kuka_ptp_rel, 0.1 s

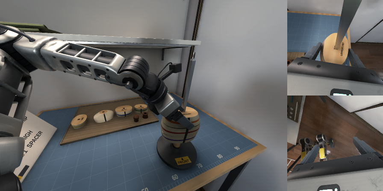R joints 149 85 -124 129 -71 107 -135, 287 -337 860, 0 0 -100, 0 -100 0, 110. L joints 140 47 -120 129 -87 39 33, 413 59 919, 51 -52 -69, -77 -63 -10, 84. Torso joints 198. Base. Head 28 24. Camera 122 43 1106, 81 43 -41, 47 -88 0

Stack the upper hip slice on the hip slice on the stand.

L: GRIP(106.1)
